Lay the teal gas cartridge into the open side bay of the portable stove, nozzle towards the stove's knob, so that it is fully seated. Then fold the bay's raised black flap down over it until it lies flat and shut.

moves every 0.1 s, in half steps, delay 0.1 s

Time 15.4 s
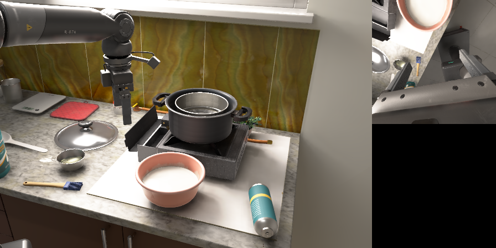C527 R460598455500600500538500407110e395533377

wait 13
R519510502502510498482
R542522504504522497500
R566536505505536495500
R583542506507546493500
R595550508506554491500
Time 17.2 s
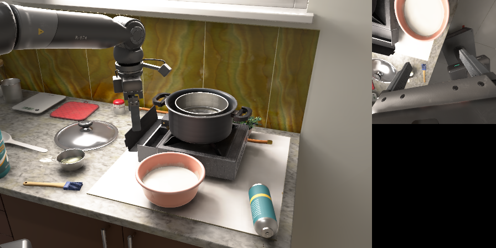C527 R470603456503600502519502402106e398533380

R601554506504556489500
R603556506504558487500
R604554508504558487500
R605554506502558487500
R605554506501558485500
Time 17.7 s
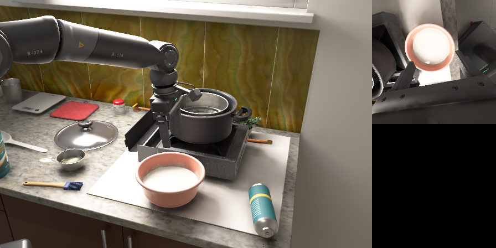C527 R496617457514599501468506405092e411537392

R605554504499558486500
R603554504497558486500
R603556504495558487500
R603554504495558487500
R602554502496558489500
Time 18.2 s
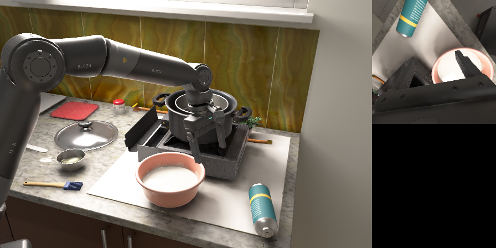C527 R524632458523597489425510435092e428547408

R600554503494558489500
R600554503492558489500
R598554503492558491500
R590550501492554491500
R580544501491548494500
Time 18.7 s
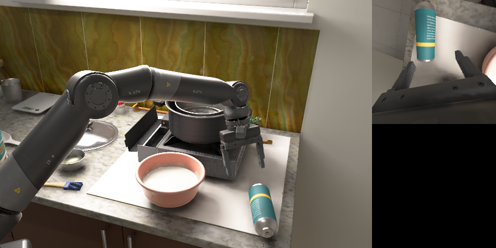C527 R550646458520594471403515481092e448571427

R562534502493536495500
R545524499495526497500
R522510500
hold
hold
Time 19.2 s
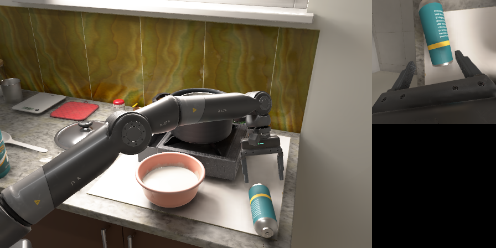C527 R562653458514591462402517505092e466598431

R500498500500500500500
hold
R500500500
R500504500500500500490
R498520500
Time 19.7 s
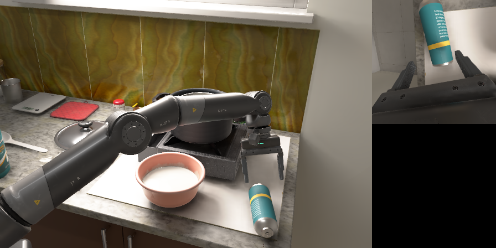C527 R562653458514591462402517505092e466598431

R496542501
R494560501
R496568501
R498558502
R498542502
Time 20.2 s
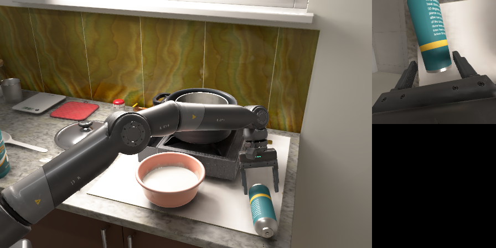C527 R561666458514591462402517505082e465599433

R498522500
R500508500
hold
R500500500500500500460
R500498500500500500460
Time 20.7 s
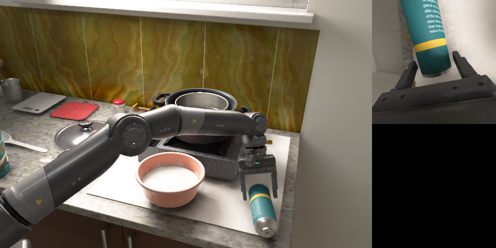C527 R561670458514591462402517505082e465600434

R500498500500500500460
hold
hold
R500500500500500500460
R500500500500500500460
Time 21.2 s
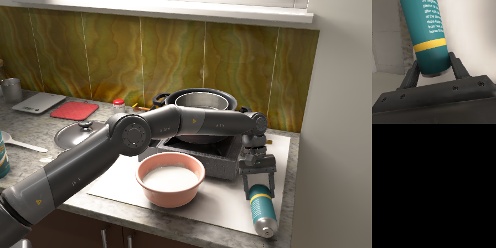C527 R561670458514591462402517505065e465600434

R500500500500500500490
R500496500500500500490
R500482500500500500490
R500462500
R500440498
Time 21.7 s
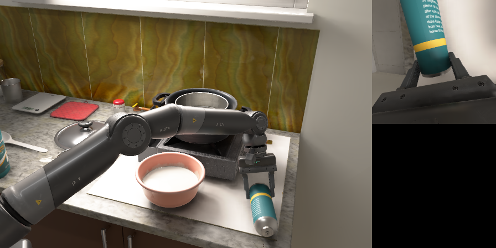C527 R561668458514592462402517505064e465600434

R500426498
R500422500
R500428500
R500442500
R500458500
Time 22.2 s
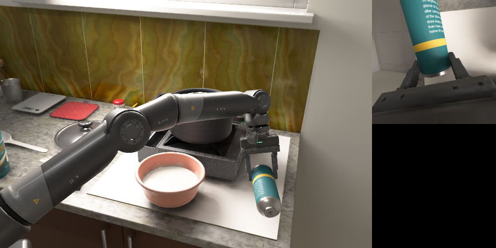C527 R561650458514592463402517505064e465596432

R500478500
hold
R500498498
hold
R500498500498500498500
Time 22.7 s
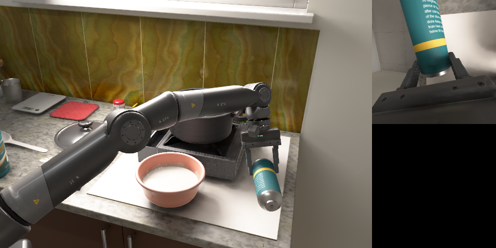C527 R561647458514592462402517505064e465596431

R496496501498498498500
R480492500498490500500
R459484498498480502500
R432476497498466502500
R414472497499454504500
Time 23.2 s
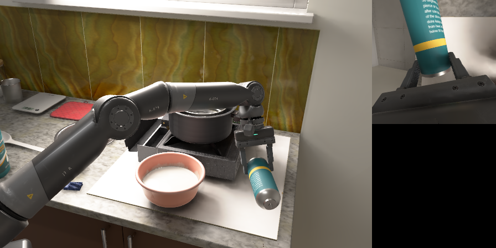C527 R556645458517591464402517495064e459587431

R398468498499448504500
R391470497499446506500
R388470500497444507500
R390472499497442505500
R388474502497440505500
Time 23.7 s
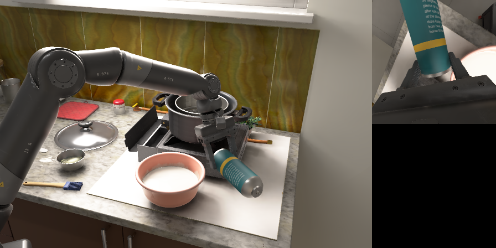C527 R528638458529592475416513448064e433557422

R388474500497440505500
R389476504495440505500
R389478506495438505500
R388482510495436505500
R389484514495434503500
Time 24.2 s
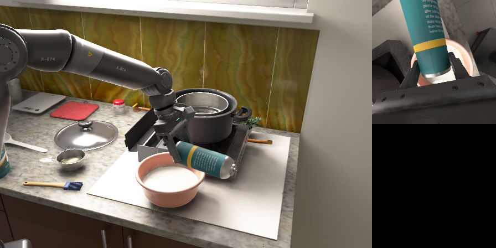C527 R499632460535593492457508410064e412540403

R393488517494434501500
R398492522494434501500
R401496528492434502500
R407500535492432502500
R417506543494432501500
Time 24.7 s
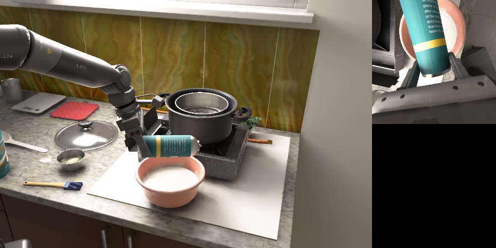C527 R471630466533594508517502402064e400534387

R427512551494434499500
R439518565493434497500
R452524579493434497500
R476528594495436497500
R496532605495442495500
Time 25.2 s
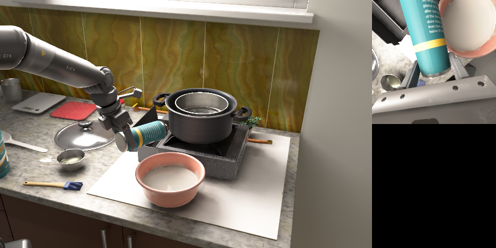C527 R455635483525595520571496430064e399535389

R517532609497450495500
R531528606497460495500
R541522596499468496500
R543518585499476496500
R541512563501484496500
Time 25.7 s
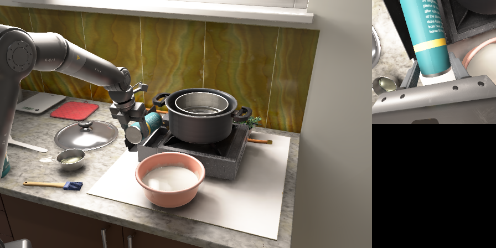C527 R461643510519595524593491464064e411543411

R529508545502490498500
R518502521
hold
hold
hold
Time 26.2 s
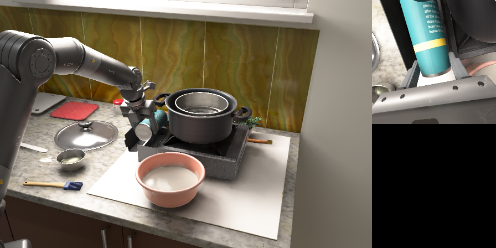C527 R467645518519595525595490470064e418548419

R500498500502500500500
hold
R501504504500502498500
R504518507494504499500
R506532511490506500500
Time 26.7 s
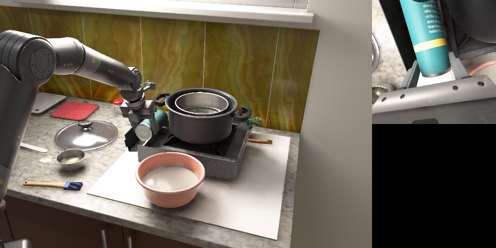C527 R467646518519595524594489469064e418549419

R509540513489506498500
R507538513491506498500
R506534509494504499500
R503528505496502501500
R505524503
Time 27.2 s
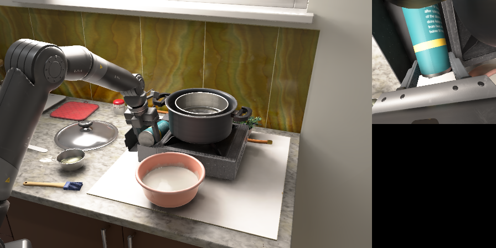C527 R468656521520597515593486466064e420555429

R505520503500502500500
R505514505
R503508504500500500500
R502504502
hold
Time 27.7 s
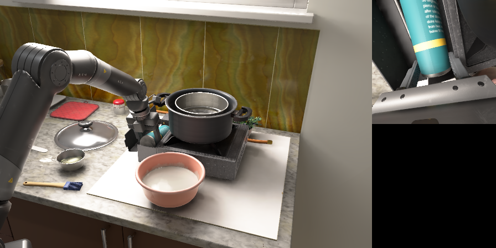C527 R470661522520597513593486465064e421558432

hold
hold
R500498500500500500510
R500498500500500500505
hold
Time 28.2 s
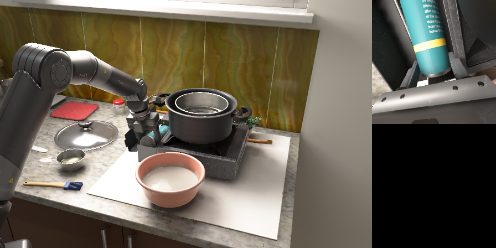C527 R470661522520597513593486465064e421558432

hold
R504496497
R500490498
R500484500
R498480500
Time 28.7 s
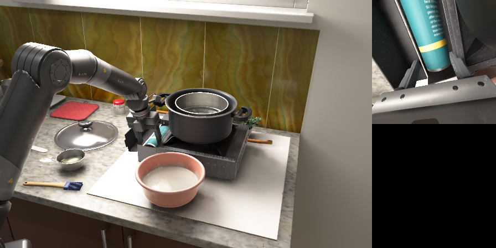C527 R470659522520597513593486465069e421558431

R496474499502500500460
R491462496508500498460
R480450494507498496460
R464444495505496493500
R447446502500494488460
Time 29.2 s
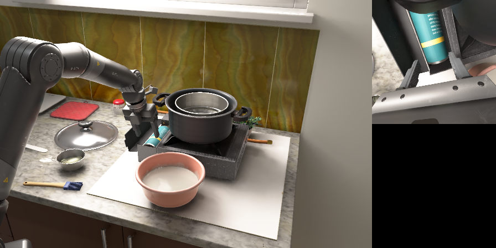C527 R467650521521596518593486465062e418553427

R436456507495496483460
R429472512492496481460
R427490512492496481461
R433502513495498485500
R447504510496500489500
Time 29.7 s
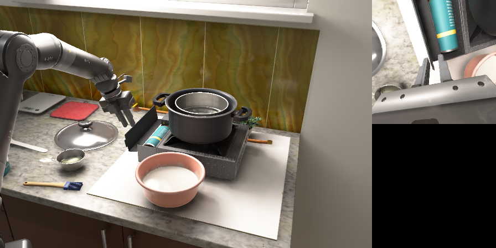C527 R449642524535593514591470470017e406549425

R467502509496500493500
hold
hold
hold
hold
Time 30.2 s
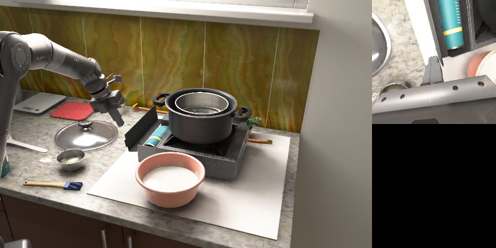C527 R443642525539591513589466471000e401550427

R505522497
R513540495
R527540493
R536522489
R544504485
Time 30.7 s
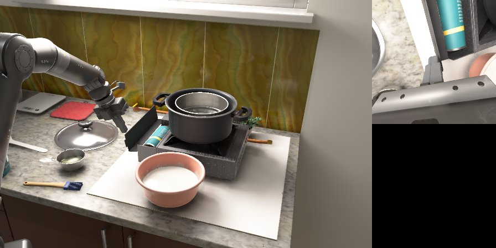C527 R447649524539591512589466471000e402551429

R550492484
R554490483
R552494484
R552500486
R552506486
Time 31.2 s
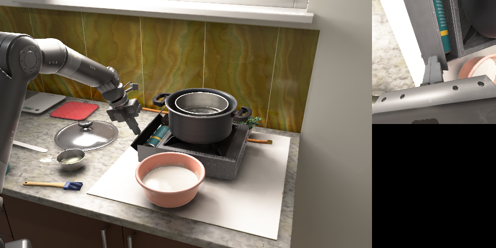C527 R460648519539591513589466471000e407550427

R546512487
R538514488
R529516490
R523516491
R515516495
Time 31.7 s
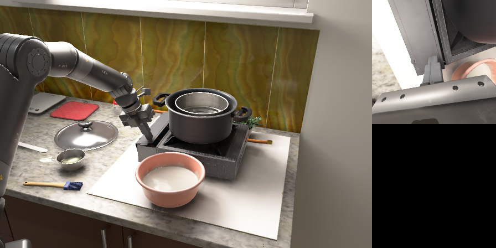C527 R471652516539591513589466471000e412551427

R514516497
hold
hold
hold
R495486497500500502540
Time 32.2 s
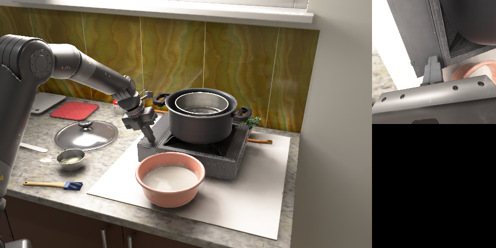C527 R472654516539591513590466471000e413552427

R484468493501500504540
R471448487500500508540
R466440480498500513540
R460434473500502518540
R459434469498502521540
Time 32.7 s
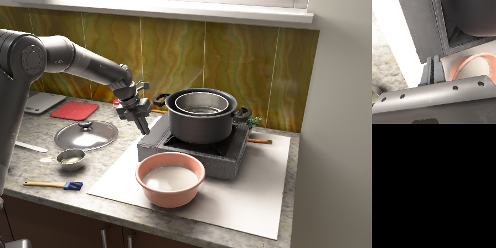C527 R466643513532594513592473471009e412548421

R459436469496502521540
R462440471496502519540
R467450478497502517540
R478462482498500513540
R488480490499500506540
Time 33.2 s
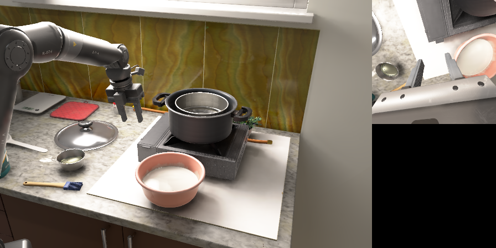C527 R457628506516598510594488469054e410543411

R495492497500500502540
R500500500500500500540
R502502500500500500534
hold
R500500500
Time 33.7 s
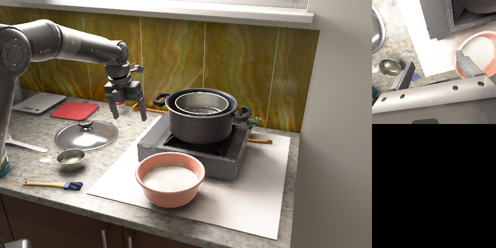C527 R456626505514598510595490470099e410542409

hold
hold
hold
hold
hold
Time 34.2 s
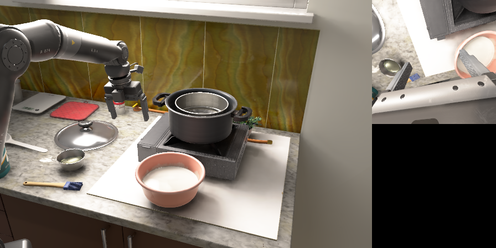C527 R456626505514598510595490470110e410542409

hold
hold
hold
hold
hold
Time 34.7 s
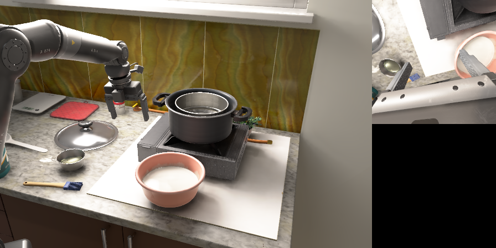C527 R456626505514598510595490470110e410542409

hold
hold
hold
hold
hold
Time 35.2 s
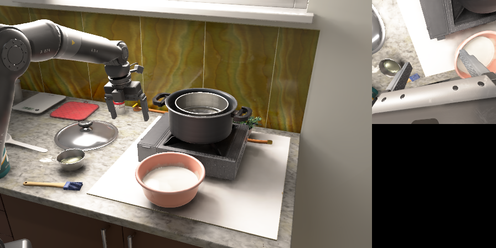C527 R456626505514598510595490470110e410542409

done
